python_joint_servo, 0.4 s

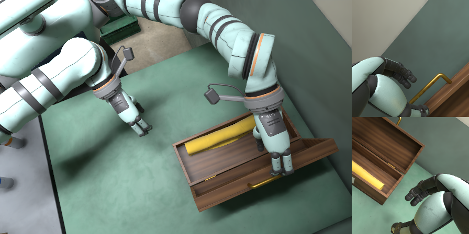R joints 142 40 -85 108 -135 107 -91, 528 52 132, 14 21 -97, 94 -35 6, 41, tips 12 13 105, 18 66 105, 4 66 105. L joints 112 47 -38 55 87 -81 31, 797 172 220, 30 -11 -95, -89 32 -32, 40, tips 13 -13 104, 20 -66 105, 5 -66 105. Torso joints 74. Base. Camera 764 22 700, -30 15 -94, 67 74 -10
right.servo_j([2.484, 0.702, -1.481, 1.880, -2.361, 1.876, -1.587])
right.gripper.move(0.041)
right.move_thumb(0.012, 0.013, 0.105)
right.move_index(0.018, 0.066, 0.105)
right.move_middle(0.004, 0.066, 0.105)
left.servo_j([1.948, 0.829, -0.664, 0.965, 1.522, -1.416, 0.548])
left.gripper.move(0.040)
left.move_thumb(0.013, -0.013, 0.104)
left.move_index(0.020, -0.066, 0.105)
left.move_middle(0.005, -0.066, 0.105)
torso.move(0.074)
base.move(0.000, 0.000, 0.000)

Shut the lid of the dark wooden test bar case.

right.servo_j([2.492, 0.709, -1.480, 1.896, -2.351, 1.887, -1.587])
right.move_thumb(0.013, 0.012, 0.105)
right.move_index(0.018, 0.065, 0.105)
right.move_middle(0.004, 0.067, 0.106)
left.servo_j([1.994, 0.742, -0.667, 0.791, 1.470, -1.326, 0.436])
left.move_middle(0.005, -0.065, 0.105)
